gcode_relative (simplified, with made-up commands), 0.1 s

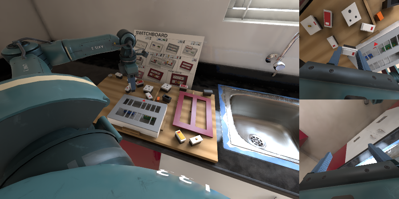R 390 -546 301, 0 0 -100, 0 100 0, 110. L 351 482 110, 0 0 -100, -34 -94 0, 44. Base. Head 47 43. Camera 85 61 468, 49 54 -69, 74 -68 0

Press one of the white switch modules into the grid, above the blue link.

T2 G91 G1 X-4.6 Y-2.5 Z0.5 A0.0 B0.0 C9.3 S33.4
